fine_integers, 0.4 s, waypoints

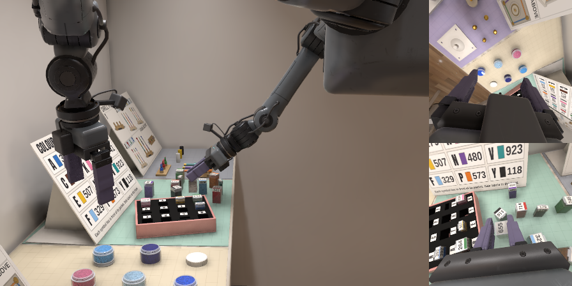R 532 -453 90, 75 25 -61, 31 -95 0, 29. L 483 166 265, 5 -19 -98, 88 -46 14, 94. Base. Camera 18 846 533, 31 -92 -24, -95 -32 -1
53181,-45302,9014,-26632,-4298,-13147,2892,48274,16618,26486,25326,15115,-753,9400,0,0,0

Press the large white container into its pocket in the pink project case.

53687,-37716,12917,-26232,-5238,-12925,1917,48282,16654,26497,25332,15117,-746,9400,8,-7,0
